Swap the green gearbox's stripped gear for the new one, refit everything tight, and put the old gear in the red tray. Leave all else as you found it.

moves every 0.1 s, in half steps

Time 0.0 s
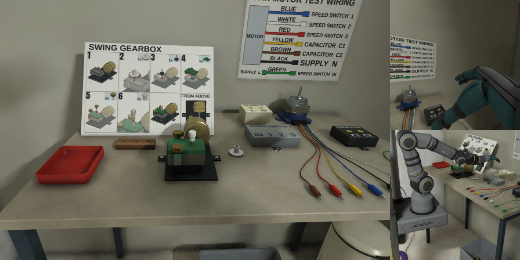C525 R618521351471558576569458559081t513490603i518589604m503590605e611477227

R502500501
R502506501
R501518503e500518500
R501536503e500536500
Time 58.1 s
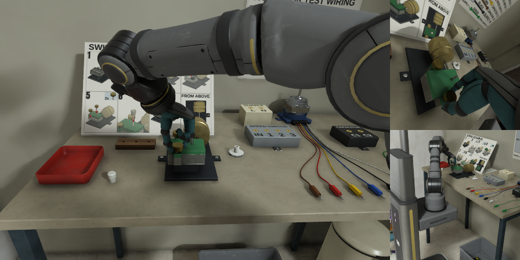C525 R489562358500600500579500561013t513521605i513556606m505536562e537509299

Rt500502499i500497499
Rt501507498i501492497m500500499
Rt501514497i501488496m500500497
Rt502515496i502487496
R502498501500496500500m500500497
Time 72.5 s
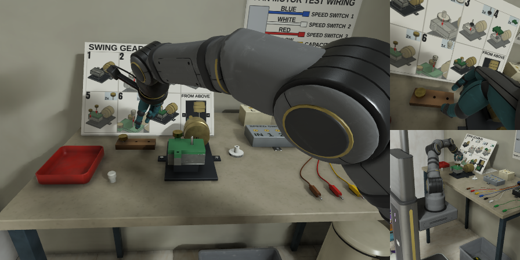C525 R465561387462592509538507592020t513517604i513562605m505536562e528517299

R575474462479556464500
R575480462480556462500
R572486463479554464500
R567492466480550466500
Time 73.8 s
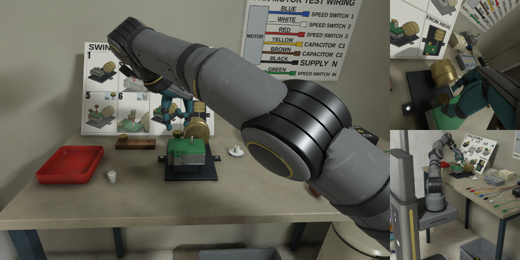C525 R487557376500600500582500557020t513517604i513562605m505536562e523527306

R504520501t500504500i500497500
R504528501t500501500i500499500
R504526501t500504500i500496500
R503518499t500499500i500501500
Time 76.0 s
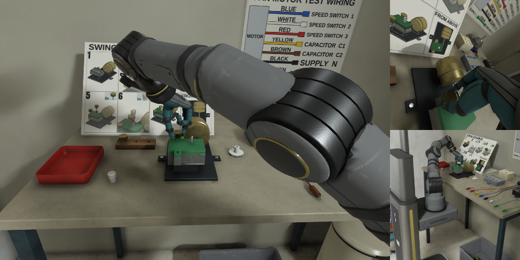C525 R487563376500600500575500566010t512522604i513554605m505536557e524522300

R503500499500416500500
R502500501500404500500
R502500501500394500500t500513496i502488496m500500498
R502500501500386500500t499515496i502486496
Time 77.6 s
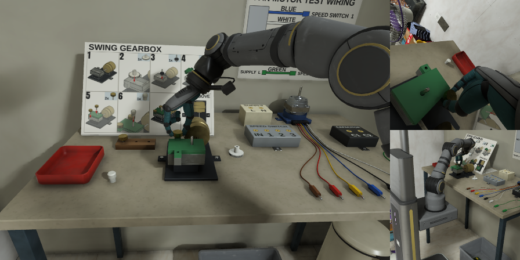C525 R487563376501600501407501463010t513524604i513554605m506538553e550514321

R504498501497452501500
hold
Rt501522492i504478491
Rt500514496i502485495
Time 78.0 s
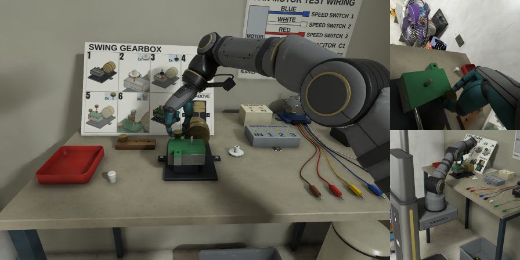C525 R487563376500600500417500445009t514524604i513554605m506538553e548521326

Rt500510498i502489497
R504498501500512500500t500504499i501495499
R504498501500530500500t500500499i500499500
R503498499500568500500t500499500i500501500
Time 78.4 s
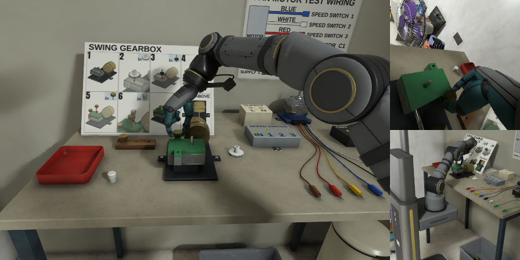C525 R487563376500600500413500451012t513523604i513556605m506538553e549519325

R503498499500602500500t500499500
R503498499500626500500t501498500i500501499
R503498499502636501500t501497500i500503500
R504498501502634501500i500503500
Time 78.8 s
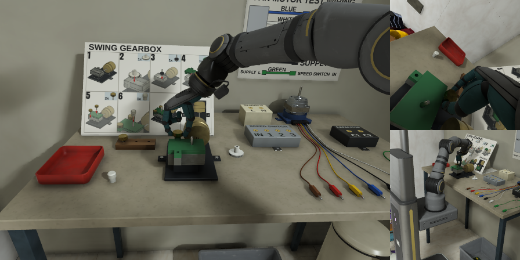C525 R487563376501600499402501517015t514520604i513558605m506538553e554504309

R504498501502628501500t500499500i500502500
R502496501502622501500t499499500m500499504
R499496502502618501500m500499505e463496440
R499496502503618499500
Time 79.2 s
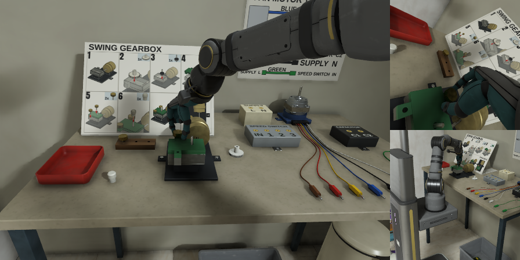C525 R488563376500600498441501581017t513519604i513560605m506537556e552500296

R499498502503624499500m500500505
R501496503504632498500m500500504
R501494503504638498500m500500504
R499494502504638498500
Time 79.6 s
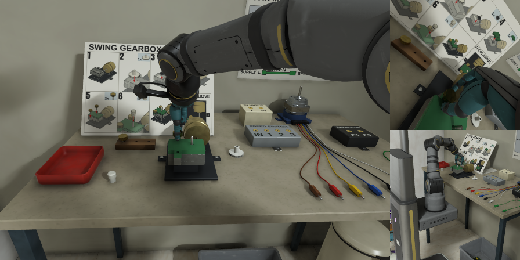C525 R488563376499600498505502600017t513518604i513560605m506536560e538506292

R500498500504632498500
R500500500501624498500
R501502498499590497500
Rt500501500
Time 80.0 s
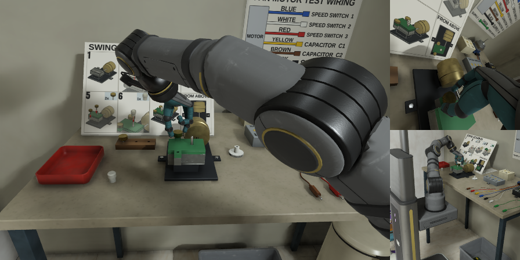C525 R488562377499600501575500567018t513518604i513560605m506536562e524523302

R501502496
hold
R501500498500502500500
hold
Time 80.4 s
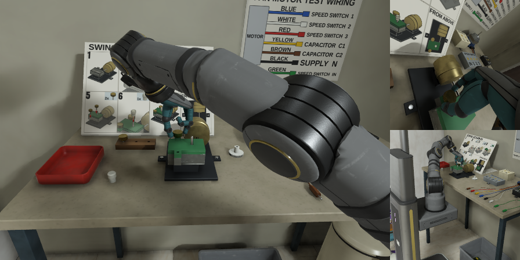C525 R487562376500600500582500557017t513519604i513560605m506536562e523525304

hold
Rt500501500
Rt500504500i500496500
hold
Rt500504500
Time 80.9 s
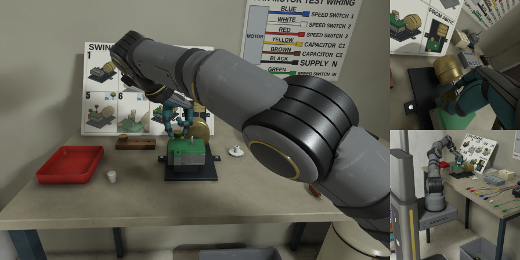C525 R487563376500600500583500556013t513521604i513557605m506536562e523526304

Rt500499500i500496500
Ri500496500
Ri500496500
Rt500505499i501497499
Rt500511498i501493498m500500498
Rt501515496i502488496m500500497
R502498501500496500500
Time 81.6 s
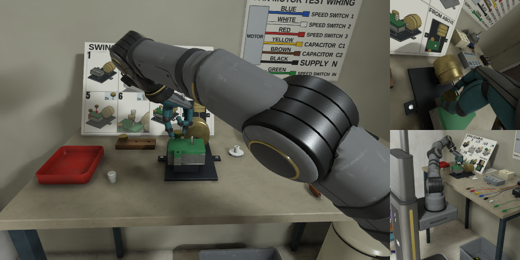C525 R487563376500600500583500556010t513523604i513554605m506537560e523526304

R503498502500466500500t501513497i502487496m500500497
R503498502500426500500m500500497
R503498502500392500500i502488496
R502498501500372500500m500500497
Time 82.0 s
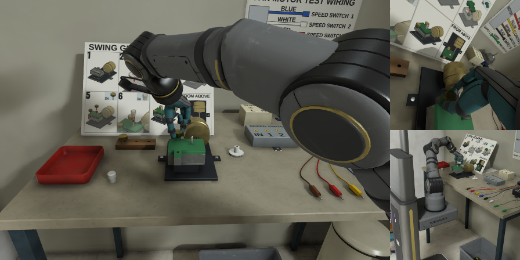C525 R488563376500600500557500582011t513522604i513553605m506537557e528515295

R502500501500360500500
R501500498499356502500
R501498498501360503500m500500498
R501498498501370503500
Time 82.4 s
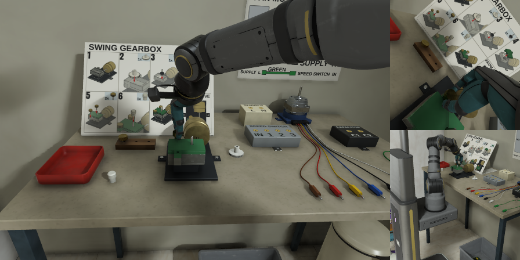C525 R487563376501600499465501594010t514524604i513555605m506537554e546501293

R502498501503378502500
R502498501502378501500m500501499
R502498501501376503500
R502498501498370503500e500532578
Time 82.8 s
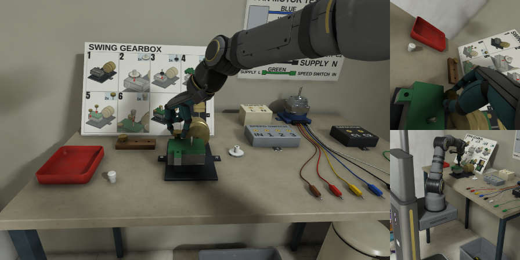C525 R487563376502600501411501545010t514524604i513556605m506538553e555501301

R502498501498362503500
R500498500498362503500
R502498501498368503500
R503498499496386502500
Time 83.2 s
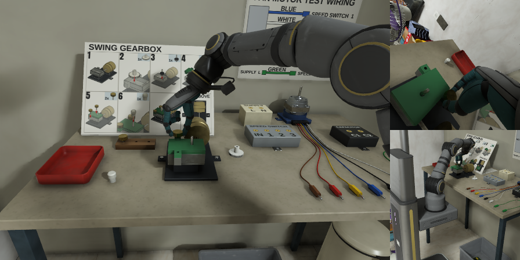C525 R487563376501600502406501465010t514523604i513555605m506538553e551511318

R504498501496426502500
hold
hold
hold
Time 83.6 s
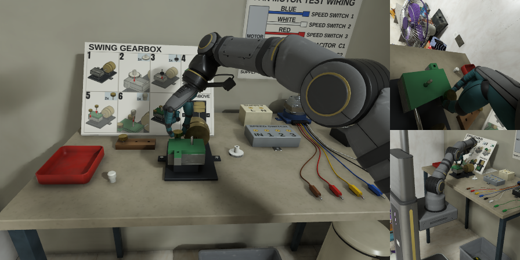C525 R487563376500600500417500445010t514523604i513555605m506538553e548521326

hold
R504498501500516500500t500508498i502491498
R503498499500538500500t500502500i500498500
R503498499500576500500t500499500i500501500
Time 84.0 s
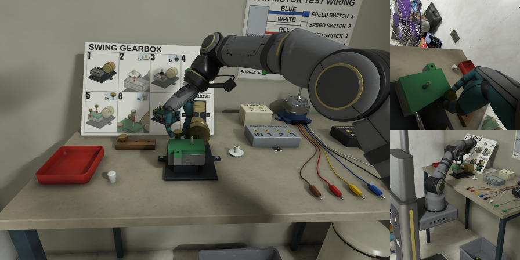C525 R487563376500600500410500457011t513523605i513556605m506538553e549518324

R503498499500608500500t501498500i500501500
R503498499500628500500t501498500i500502500
R504498501500634500500t501498500i500502500
R504498501502632501500
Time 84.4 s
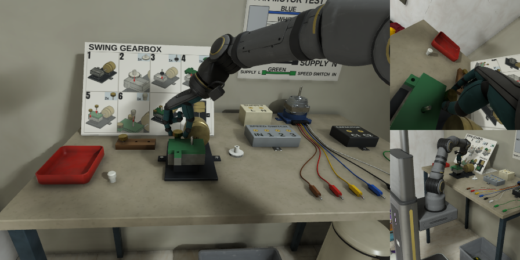C525 R487563376501600499405501532015t513520605i513558605m506538553e554504308

R502498501502626501500
R502496501502620501500
R499496502502618501500e458498444
R499496502503620499500i500500499
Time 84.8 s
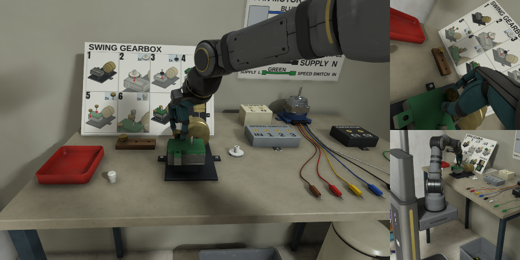C525 R488563376500600498452502587016t513519605i513559605m506538553e552500296

R499496502503626499500t500499500m500499502
R501496503504634498500m500499503
R502494504504638498500m500499504
R501496503502638497500i500500501m500500505
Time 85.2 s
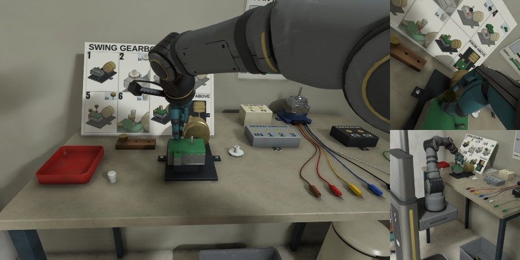C525 R488563376499600499520501598016t513519605i513559604m506537556e537506292

R500496500502632497500i500501501m500500505
R498500499501618496500t499500500
R499502497499580497500
hold
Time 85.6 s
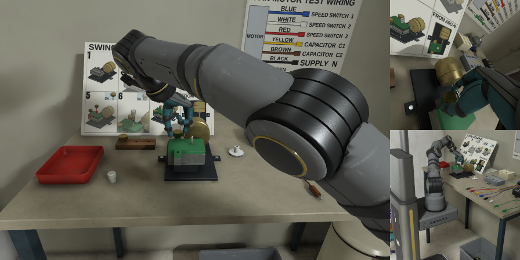C525 R488562376499600500581500559017t513518605i513560605m506536560e524524302

R502502497498512499500m500500501
hold
Rm499500502
Rt500504500i500497500
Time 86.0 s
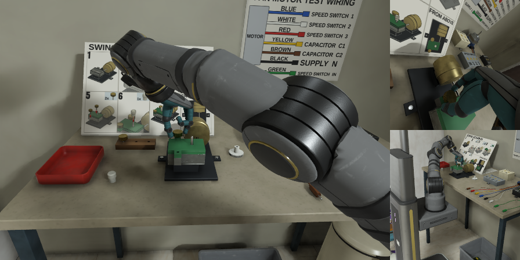C525 R488562376500600500583500556017t512518605i513560605m505536562e523526304

Rt500506500i500495500
Ri500495500
Rt500501500i500494500
Ri500494500
Rt500505499i500497499
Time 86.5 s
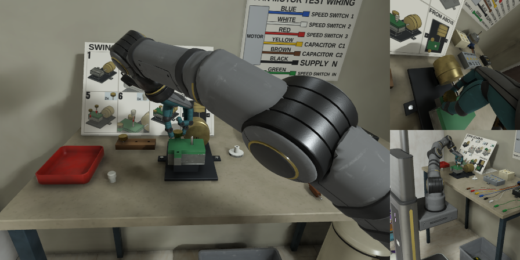C525 R488562376500600500582500557012t513520605i513554606m505536562e523526304

Rt501511497i501493497m500500498
Rt502516496i502489496m501500497
R502498501500494500500t501516496i502487496
R502498501500460500500m500500497
R503498502502420501500m500500497
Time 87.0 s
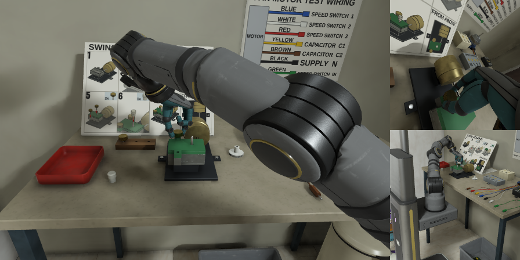C525 R487563376500600500578500562010t512522605i513554605m506537559e523524302

R503498499502386501500
R503498499500368500500m500500497
R503500499500358500500
R503500499500354500500
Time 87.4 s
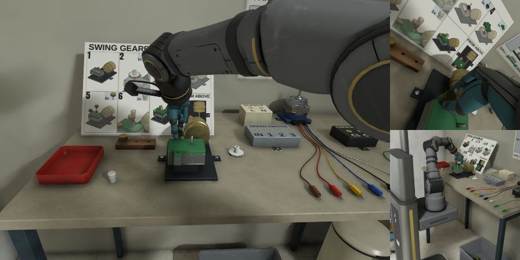C525 R487563376500600499514501599010t513522605i513554605m505537556e538506292

R503498499502360501500m500500498
R502498501502372501500
R502498501501380503500
R502498501499380502500t500512496m500501498
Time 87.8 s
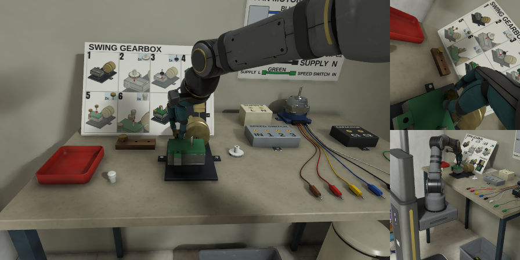C525 R487563376501600500438501578010t513524605i513555606m505537554e553500296

R502498501499376502500
R502498501498368503500
R502498501498362503500e483556598
R502498501498362503500
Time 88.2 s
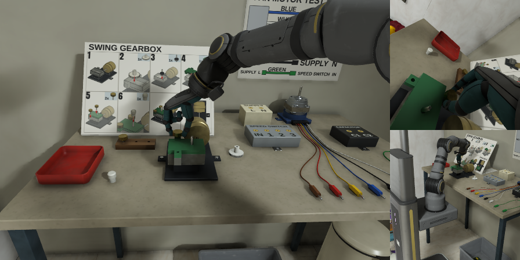C525 R487563376502600501401502511010t513524604i513555606m505538552e554505310

R502498501498368503500
R504498501496392502500
R504498501496434502500
hold
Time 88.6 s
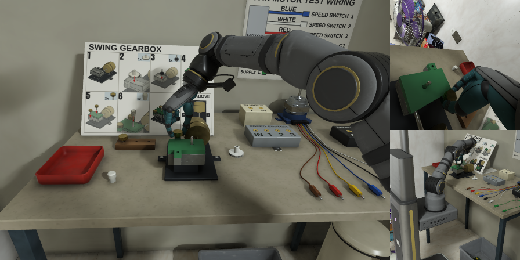C525 R487563376500600501415501447011t513523604i513554605m505538552e548520325

hold
hold
R504498501
R504498501500508500500t500508498i501492498
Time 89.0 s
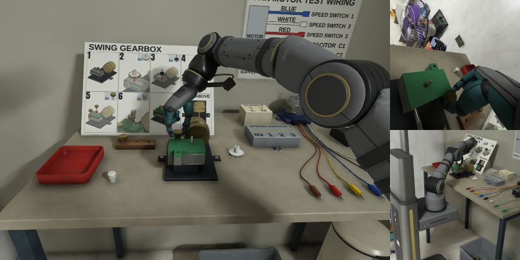C525 R487563376500600500417500444011t513523604i513554605m505538552e548521326

R504498501500524500500t500501500i500499500
R504498501500552500500t500499500i500501500
R502498501500588500500t500498500i500501500
R502498501500616500500t501497500i500502500
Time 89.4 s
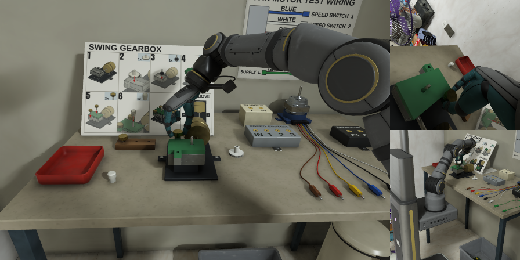C525 R487563376500600500405500470013t512521604i513557606m505538552e551513320

R503498499500632500500t501497500i500502500
R504498501500636500500t501497500i500502500
R504496501502630501500t500499500i500502500m500499503
R502496501502624501500m500499505
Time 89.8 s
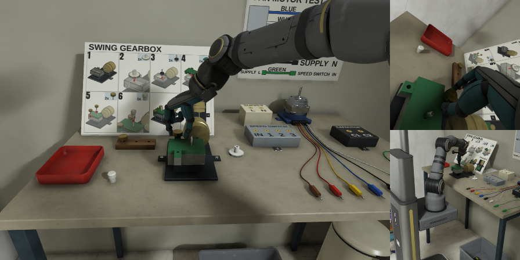C525 R488563376501600499412501548017t513518604i513559606m505537553e555501303

R500496500502618501500
R499496502503616499500m500500504e452502447
R499496502503622499500m500500503
R499496502504630498500m500500503
